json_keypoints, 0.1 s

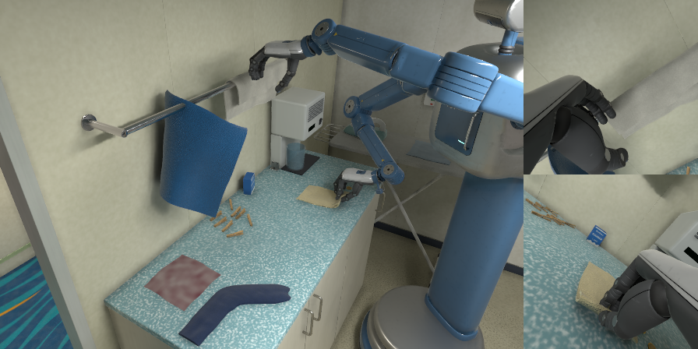R 383 -360 38, 28 -29 -92, 62 -67 40, 3, tips 21 47 176, 30 69 178, 5 73 179, -18 70 173, -40 73 155. L 764 -296 649, 28 -32 -91, -59 68 -42, 62, tips 21 -24 177, 30 -108 178, 5 -108 178, -18 -109 173, -39 -112 155. Camera 1191 947 1034, -26 -82 -51, -95 30 0
{"right": {"points": [349.6, -325.6, 148.2, 375.7, -352.3, 33.6, 390.0, -367.9, 42.8], "thumb": [20.8, 46.8, 176.3], "index": [29.9, 69.4, 177.6], "middle": [4.9, 72.8, 179.1], "ring": [-18.0, 69.7, 173.1], "little": [-39.6, 73.2, 155.3]}, "left": {"points": [730.6, -257.3, 757.4, 739.6, -267.5, 631.2, 788.6, -323.8, 666.2], "thumb": [21.5, -24.3, 176.9], "index": [29.9, -108.1, 178.1], "middle": [5.3, -108.0, 177.9], "ring": [-17.7, -108.7, 172.8], "little": [-39.3, -111.6, 155.0]}}

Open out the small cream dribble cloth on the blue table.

{"right": {"points": [334.7, -309.5, 144.6, 363.3, -338.2, 31.2, 375.4, -351.8, 39.4], "thumb": [22.0, 58.2, 173.3], "index": [29.2, 63.4, 175.3], "middle": [6.0, 68.1, 175.9], "ring": [-18.0, 69.6, 173.1], "little": [-39.4, 74.1, 155.3]}, "left": {"points": [729.9, -257.8, 757.8, 739.1, -267.9, 631.7, 787.8, -324.0, 666.5], "thumb": [21.5, -24.2, 176.7], "index": [29.9, -107.9, 178.1], "middle": [5.4, -108.1, 177.8], "ring": [-17.7, -108.8, 172.8]}}
